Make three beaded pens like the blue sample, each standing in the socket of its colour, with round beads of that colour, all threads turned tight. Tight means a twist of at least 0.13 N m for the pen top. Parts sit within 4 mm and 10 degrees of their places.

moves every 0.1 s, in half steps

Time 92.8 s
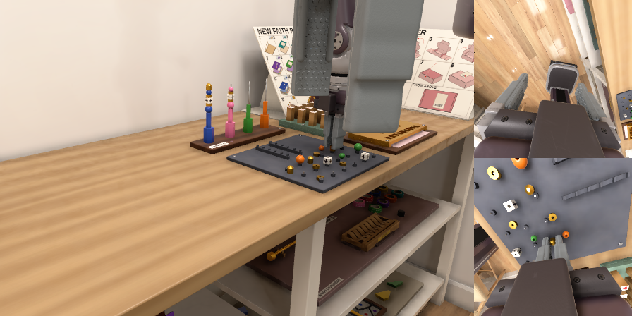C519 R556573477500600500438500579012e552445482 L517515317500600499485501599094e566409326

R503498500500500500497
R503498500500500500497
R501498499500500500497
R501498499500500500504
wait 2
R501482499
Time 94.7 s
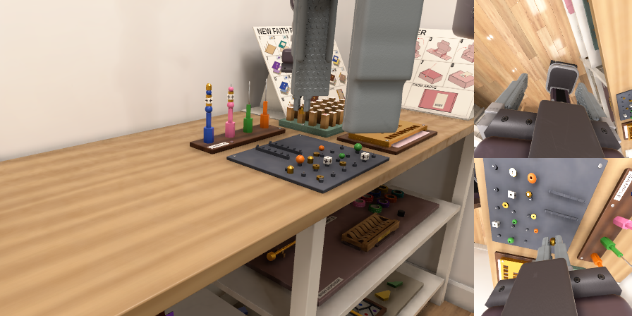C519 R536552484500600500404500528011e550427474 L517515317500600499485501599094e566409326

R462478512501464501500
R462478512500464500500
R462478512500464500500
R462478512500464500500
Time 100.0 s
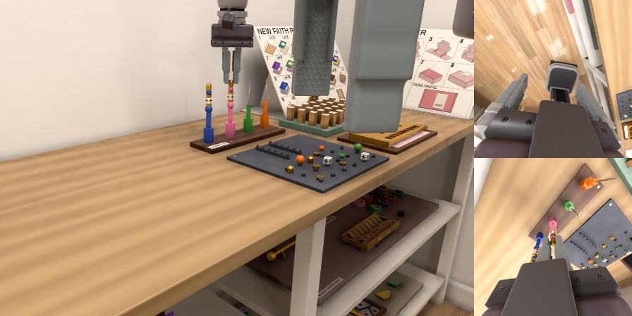C519 R496542502500600500599500512012e541439472 L517515317500600499485501599094e566409326

R503500497500610500500
R503500497500612500500
R501500499500612500500
R501500499500612500500
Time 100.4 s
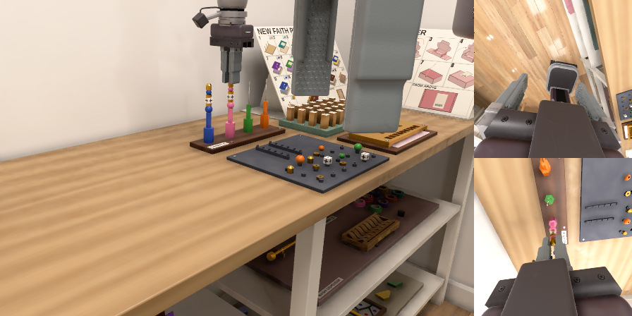C519 R496542502500600500576500435012e540439472 L517515317500600499485501599094e566409326

R504500498500612500500
R504500498500612500500
R503500497500610500500
R503500497500604500500
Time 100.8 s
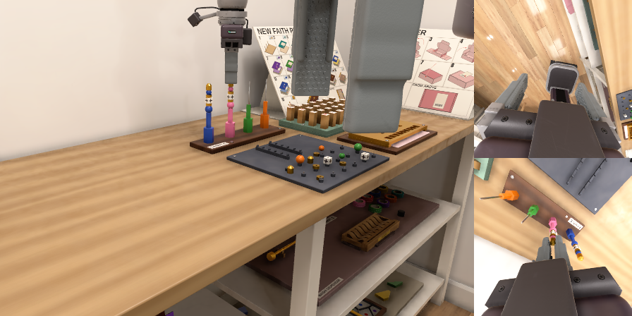C519 R496542502500600500493500400012e541439472 L517515317500600499485501599094e566409326

R503500497500566500500
hold
hold
hold
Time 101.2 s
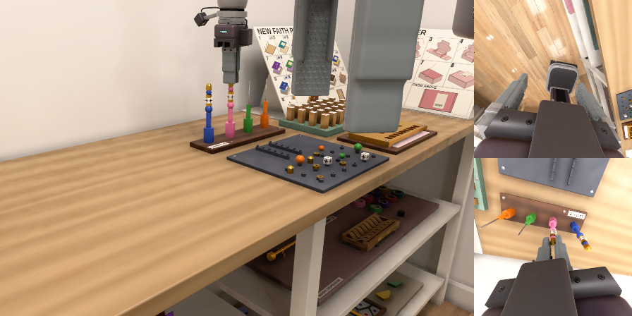C519 R496542502500600500465500406012e541439472 L517515317500600499485501599094e566409326

R503500497500500500510
hold
hold
hold
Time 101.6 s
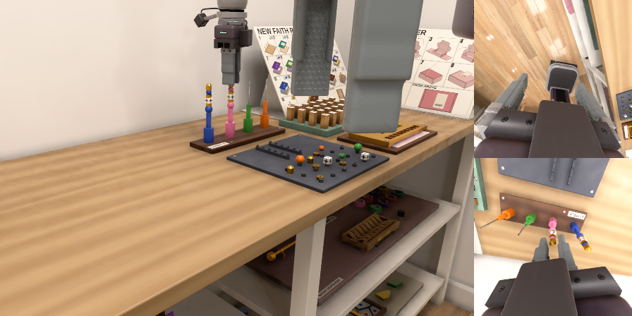C519 R496542501500600500465500406022e541439472 L517515317500600499485501599094e566409326

R503496500499476501500
R503496500499432501500
R501498499500400500500
R501498499501390501500
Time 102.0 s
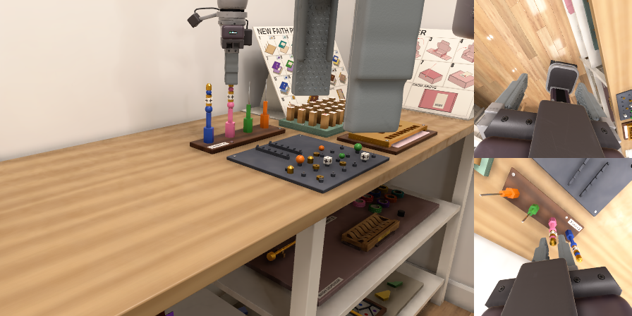C519 R496542502500600500518500402022e541439472 L517515317500600499485501599094e566409326

R501498499501390501500
R503498497500390500500
R503498497500390500500
R503498500500388500500
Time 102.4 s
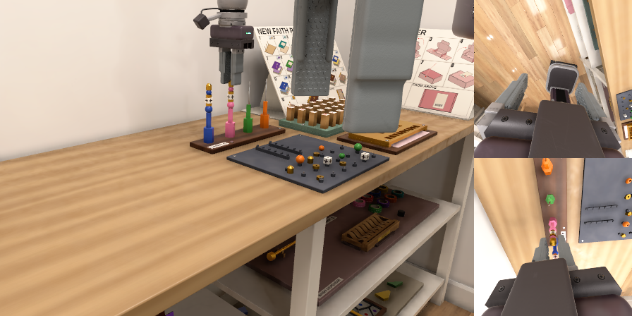C519 R496542502500600500585500447022e541439472 L517515317500600499485501599094e566409326

R503498500500388500500
R503498497500390500500
R503498497500390500500
R501498499500390500500
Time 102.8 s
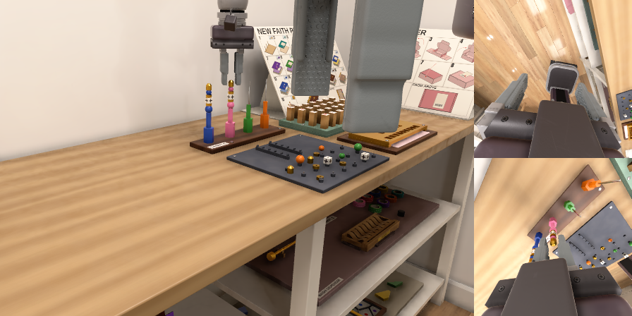C519 R496542502500600500596500526022e541439472 L517515317500600499485501599094e566409326

R501496499500390500500
R504498498500390500500
R504498498500388500500
R501498499500390500500
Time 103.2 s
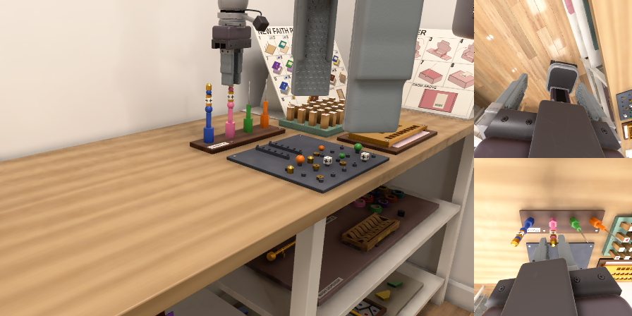C519 R497542502500600500546500589022e541439472 L517515317500600499485501599094e566409326

R501498499500390500500
R503498497500390500500
R503498497500390500500
R501498499500390500500
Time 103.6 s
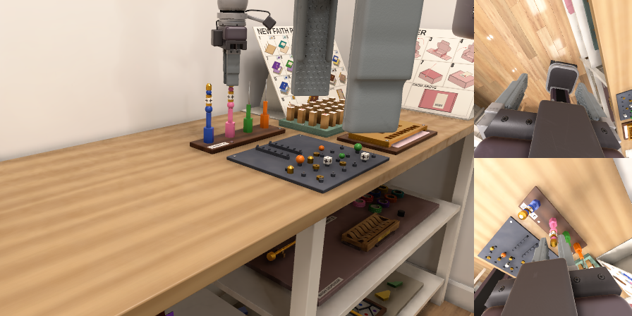C519 R496543501500600500465500594022e541440472 L517515317500600499485501599094e566409326

R503498500500390500500
R503498500500392500500
R501498499501390501500
R503498497500388503500
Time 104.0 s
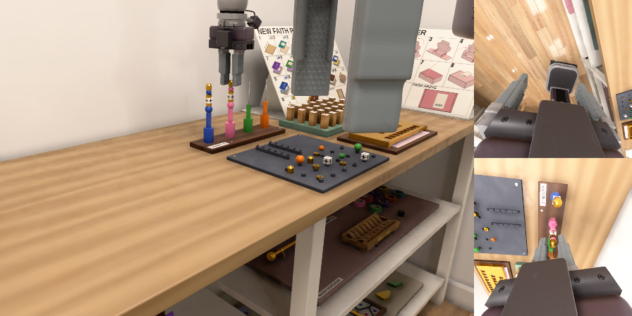C519 R496543502500600500412500547022e541440472 L517515317500600499485501599094e566409326

R503496497499390501500
R503498500500392500500
R503498500500390500500
R501498499501390501500
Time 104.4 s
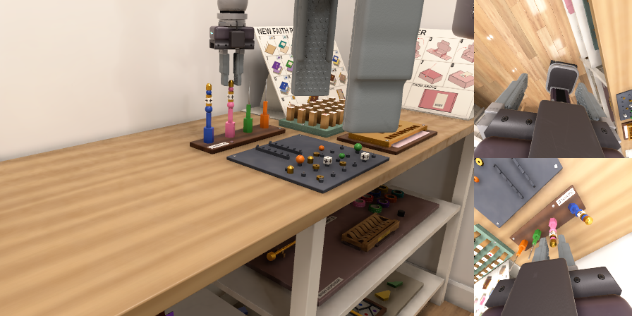C519 R497543502500600499410500457022e541440472 L517515317500600499485501599094e566409326

R501498499501414501500
R503498497500460500500
R503498497500490500500
hold
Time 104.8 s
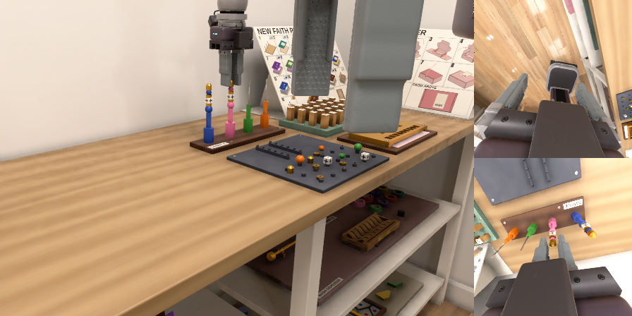C519 R496543502500600500426500433022e541440472 L517515317500600499485501599094e566409326

hold
R503496500500500500487
hold
hold
hold
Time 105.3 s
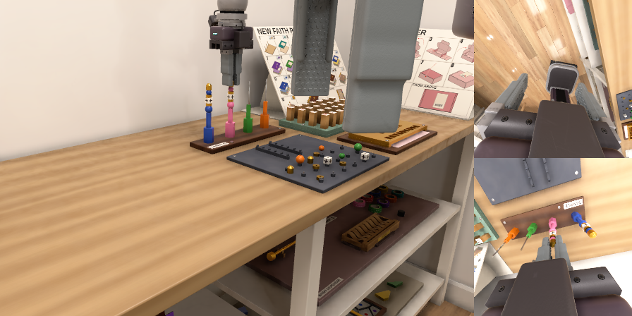C519 R496543502500600500426500433012e541440472 L517515317500600499485501599094e566409326

R503498497500526500496
R503498497500570500500
R503498497500600500500
R501498499500608500500
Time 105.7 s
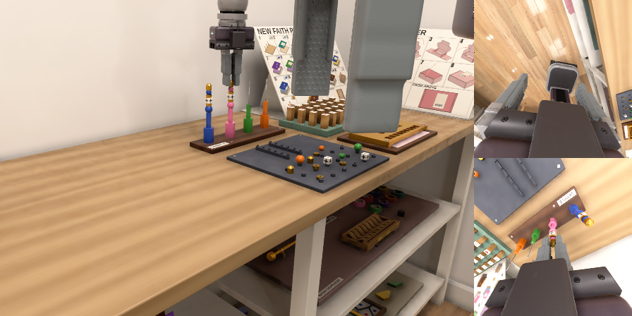C519 R496543502500600500404500471012e541440472 L517515317500600499485501599094e566409326

R501498499500610500500
R503498497500608500500
R503496497500610500500
R503496497500610500500
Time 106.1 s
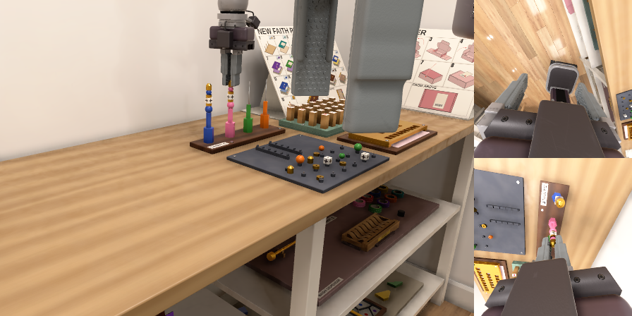C519 R496543502500600500414500551012e541440472 L517515317500600499485501599094e566409326

R503496497500612500500
R503496497500612500500
R501496499499610499500
R501496499497610500500
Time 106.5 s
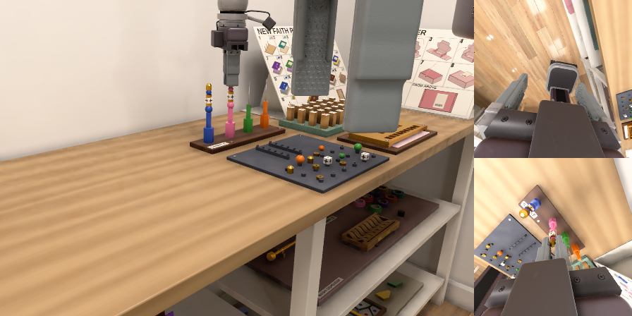C519 R496543502500600500479500598012e541440472 L517515317500600499485501599094e566409326

R503498497500612500500
R503498497500610500500
R503498497500610500500
R503498500500612500500
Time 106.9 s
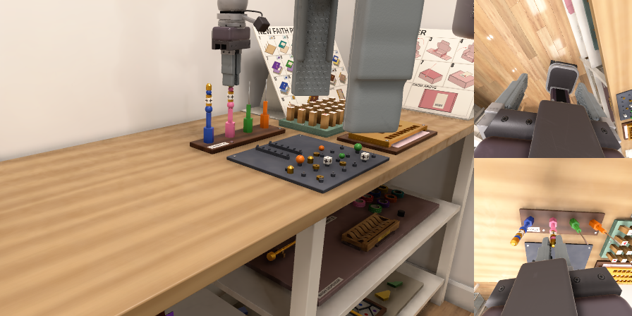C519 R496543502500600500559500581012e541440472 L517515317500600499485501599094e566409326

R501498499500610500500
R501496499500610500500
R503496497500610500500
R503496497501610501500
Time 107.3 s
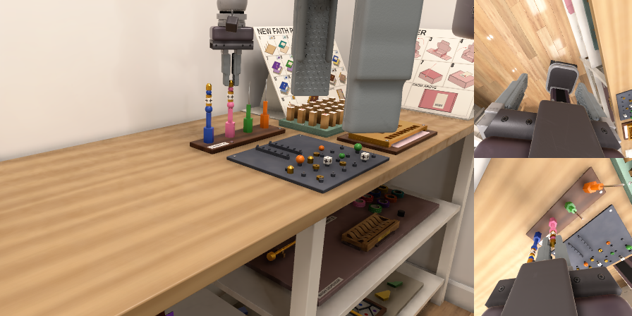C519 R496543502500600500599500512012e541441472 L517515317500600499485501599094e566409326

R504496498501610501500
R503496500500610500500
R501496499500610500500e496498504 Le497504500
R501496499500610500500
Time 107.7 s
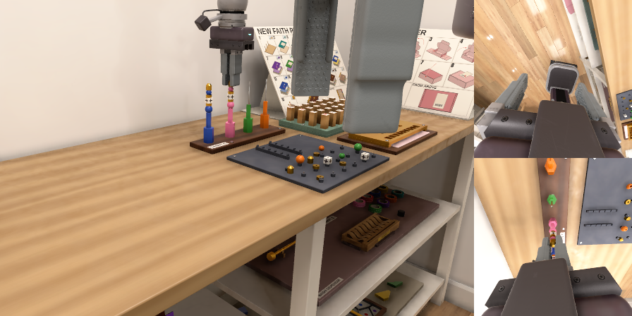C519 R496543502500600500576500435012e541440472 L517515317500600499485501599094e566409326

R503498497500610500500
R503498497500610500500
R503498497500610500500
R503498497500610500500
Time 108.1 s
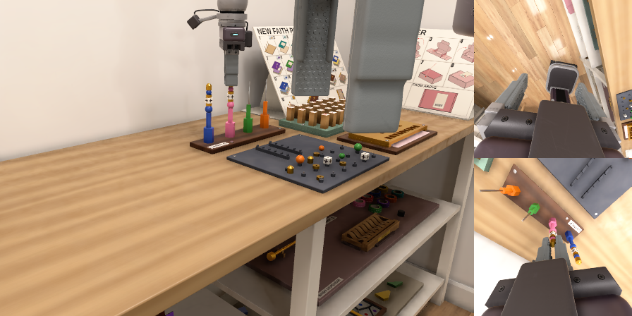C519 R496543502500600500513500401012e541440472 L517515317500600499485501599094e566409326

R503498497500586500500
R503498497500542500500
hold
R501496499500502500500
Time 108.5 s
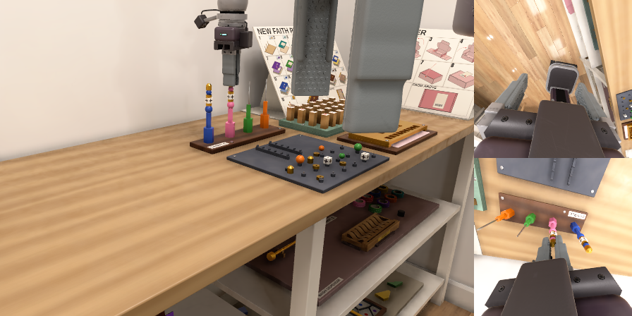C519 R496543502500600500465500406012e541440472 L517515317500600499485501599094e566409326

hold
hold
R503496497500500500510
hold
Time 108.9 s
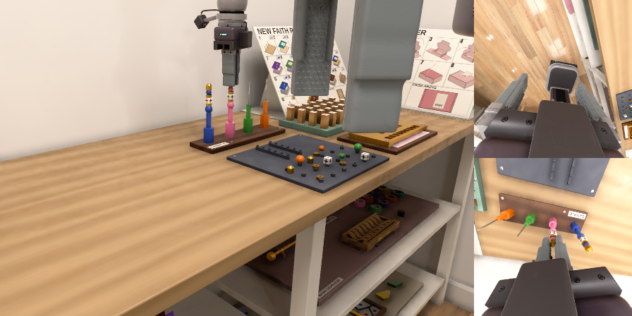C519 R496543502500600500464500407020e540440472 L517515317500600499485501599094e566409326

hold
R503498500
R503498500499488501500
R503498500499448501500
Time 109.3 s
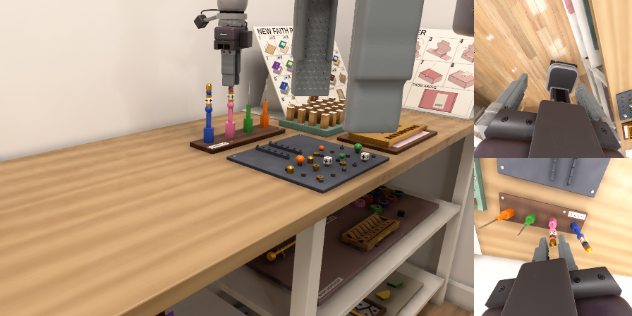C519 R496543502500600500467500406022e541440472 L517515317500600499485501599094e566409326

R503498497500410500500
R503498497501394501500
R501496499501390501500
R503496500500390500500
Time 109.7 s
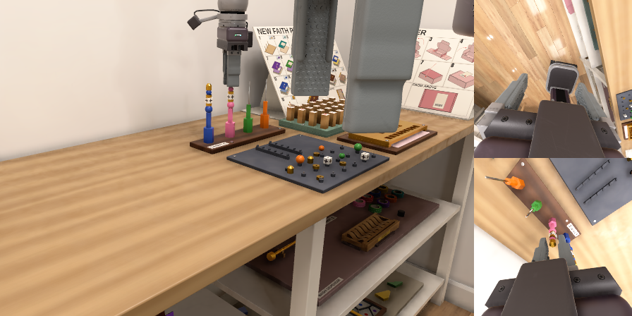C519 R497543502500600500539500408022e541440472 L517515317500600499485501599094e566409326

R501496499500390500500
R501498499500388500500
R503498497500388500500
R503498497500390500500
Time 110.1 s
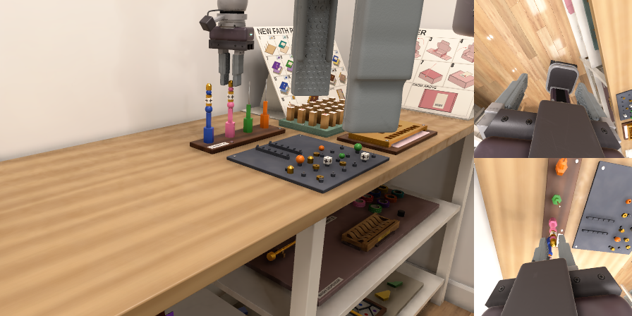C519 R496543502500600500595500468022e541440472 L517515317500600499485501599094e566409326

R501496499500390500500
R503496500500390500500
R504498498500390500500
R503498497500390500500
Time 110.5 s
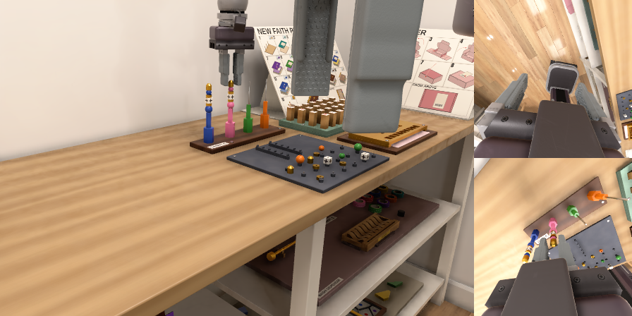C519 R496543502500600500588500548022e541440472 L517515317500600499485501599094e566409326

R503498497500390500500
R501498499500390500500
R503498500500390500500
R503496500500390500500
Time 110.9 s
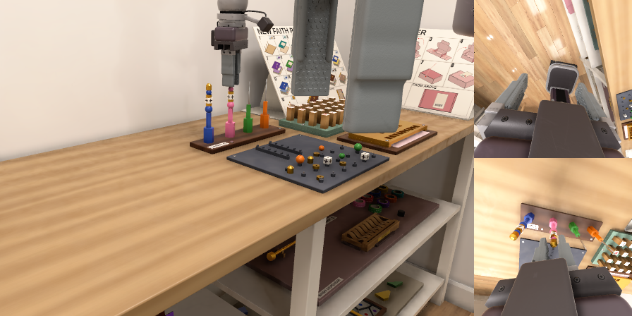C519 R496543502500600500524500597022e541440472 L517515317500600499485501599094e566409326

R501496499500390500500
R503498497500390500500
R503498497500390500500
R501496499500390500500
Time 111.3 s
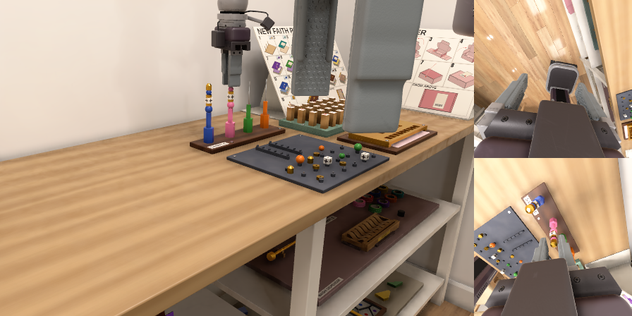C519 R497543501500600500445500584022e541440472 L517515317500600499485501599094e566409326

R501496499501390501500
R503498500500390503500
R504498498500390500500
R503498497500388500500
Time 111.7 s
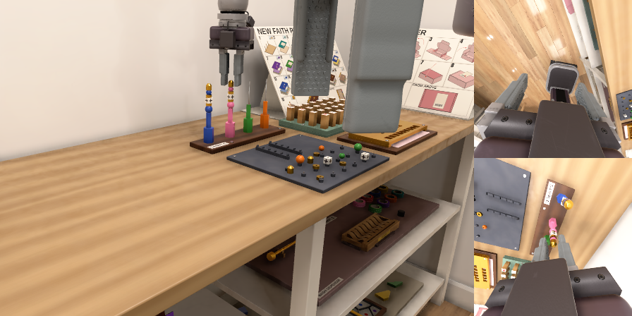C519 R497543502500600500401500515022e541440472 L517515317500600499485501599094e566409326

R501496499500390500500
R501496499500390500500
R501498499500400500500
R503498497499440501500
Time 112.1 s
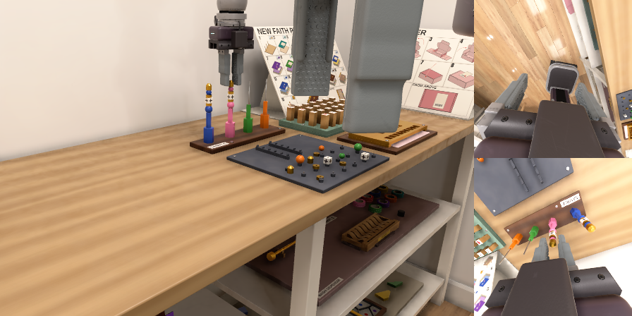C519 R496543502501600500420500440022e541441472 L517515317500600499485501599094e566409326

R504498498500480503500
R503496500501498501500
hold
hold
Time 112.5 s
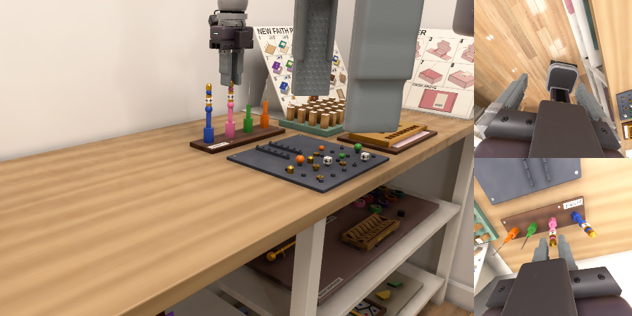C519 R496543502500600500426500433022e541440472 L517515317500600499485501599094e566409326

R503498497500500500487
hold
hold
R501498499500500500496
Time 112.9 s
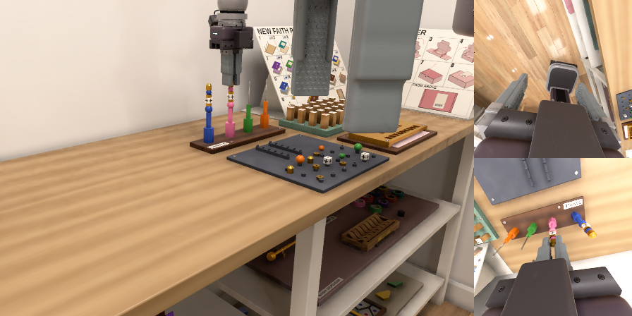C519 R496543502500600500426500433012e541440472 L517515317500600499485501599094e566409326

R501498499500510500500
R504498498500550500500
R504498498500590500500
R501498499500608500500
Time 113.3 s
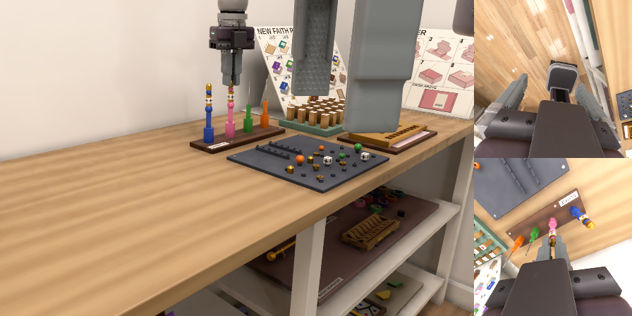C519 R497543502500600500407500464012e541440472 L517515317500600499485501599094e566409326

R501498499500610500500
R503498497500610500500
R503498497500610500500
R503498497500612500500
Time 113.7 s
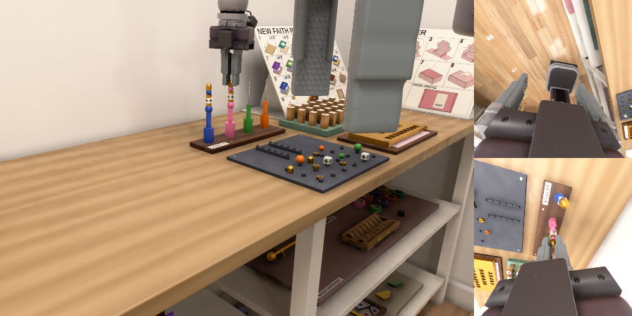C519 R496543502500600500410499544012e541440472 L517515317500600499485501599094e566409326

R501498499500612500500
R501498499499610499500
R501498499499610499500
R504498498500610500500
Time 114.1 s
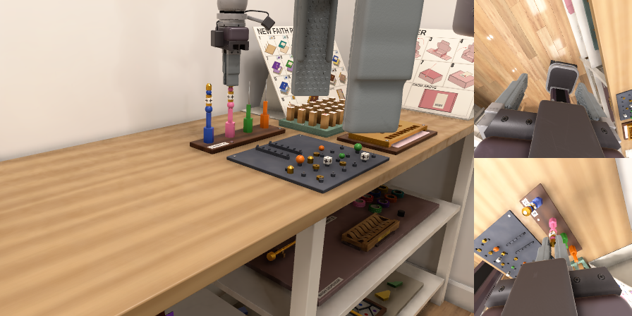C519 R496543502500600500461500592012e541441472 L517515317500600499485501599094e566409326

R503498497500612500500
R503498497500610500500
R501498499500608500500
R501498499499610501500
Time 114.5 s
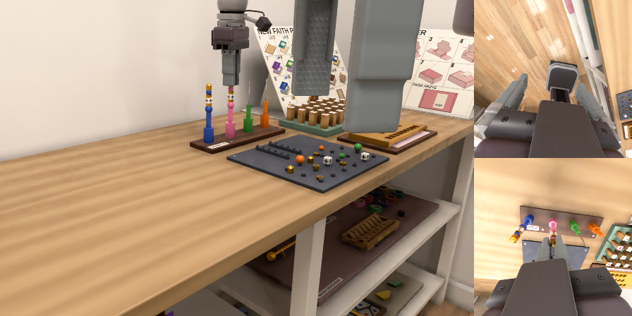C519 R496543502500600500542500591012e541440472 L517515317500600499485501599094e566409326

R501498499500612500500
R503498497500610500500
R503498497501610501500
R501498499500610500500
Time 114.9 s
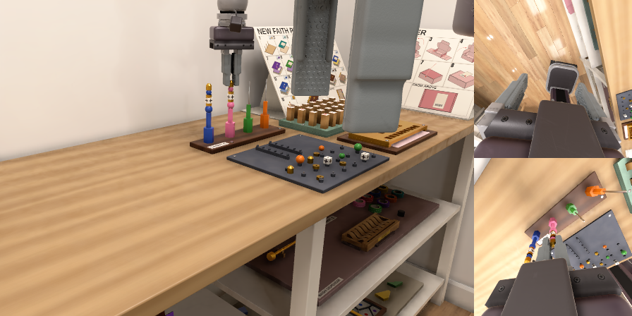C519 R496543502500600500595500530012e541440471 L517515317500600499485501599094e566409326

R501498499500610500500
R503498500500610500500
R504498498500610500500
R503498497501610501500
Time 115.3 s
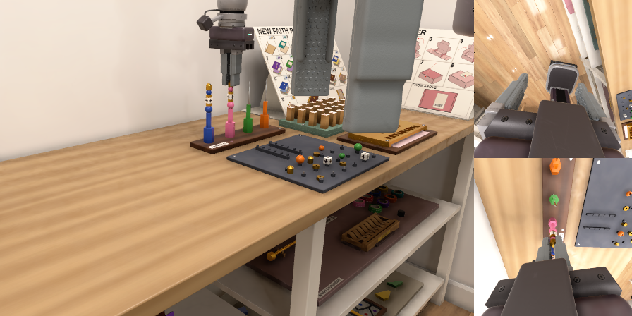C519 R496543502500600500581500441012e541441472 L517515317500600499485501599094e566409326

R503498497501612501500
R501498499500612500500
R501498499500610500500
R501498499500610500500
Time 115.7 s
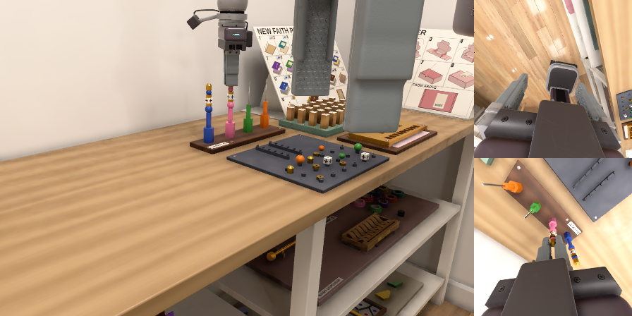C519 R496543502500600500521500402012e541441472 L517515317500600499485501599094e566409326

R503496497500600500500
R503496497500560500500
hold
hold
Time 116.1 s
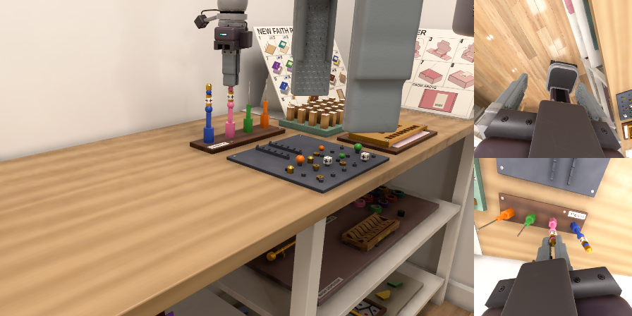C519 R496543502500600500464500407012e541440471 L517515317500600499485501599094e566409326

R501498499500500500510
hold
hold
R504496498500472500500
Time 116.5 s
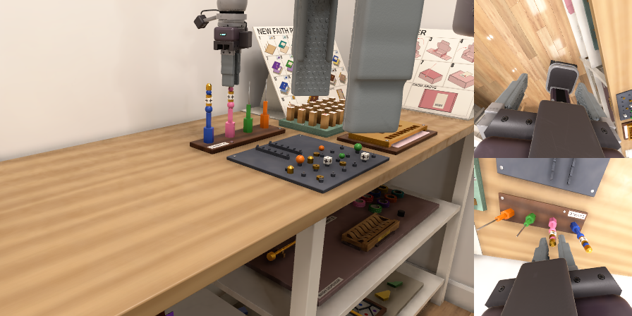C519 R496543502500600500464500407022e541441471 L517515317500600499485501599094e566409326

R504496498500426500500
R504498498499398501500
R501498499499390501500
R501496499500390500500
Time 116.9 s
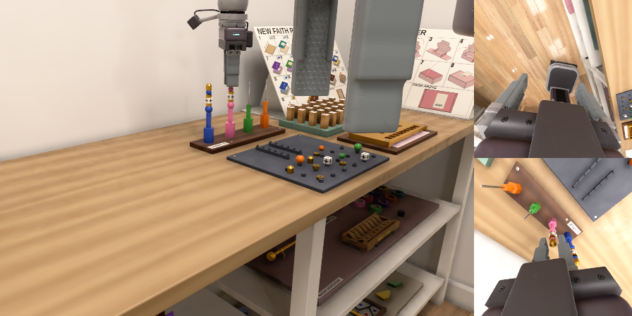C519 R497543502500600500530500405022e541441472 L517515317500600499485501599094e566409326

R501496499500390500500
R503498497500390500500
R504498498500390500500
R503498500500390500500
